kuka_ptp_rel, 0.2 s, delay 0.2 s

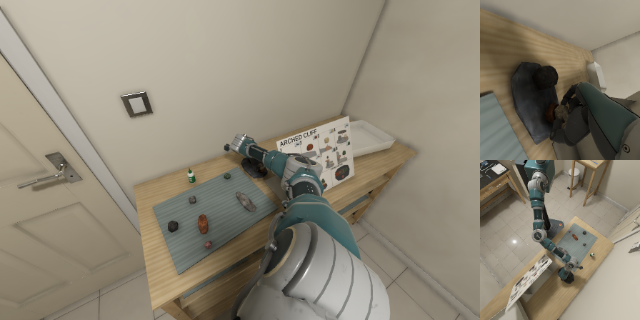R joints 24 63 -25 56 27 -85 69, 368 -694 29, -38 1 -92, 0 -100 -1, 18, tips 17 24 107, 17 68 108, 6 46 62, -10 43 56, -22 41 51. Torso joints 762. Base. Head -57 41. Camera 98 -77 671, 41 -63 -66, -84 -54 0

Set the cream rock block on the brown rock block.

GRIP(20.4)
SET_thumb({thumb_x 0.0, thumb_y -1.2, thumb_z -0.1})
SET_index({index_x 0.0, index_y 1.0, index_z 0.0})
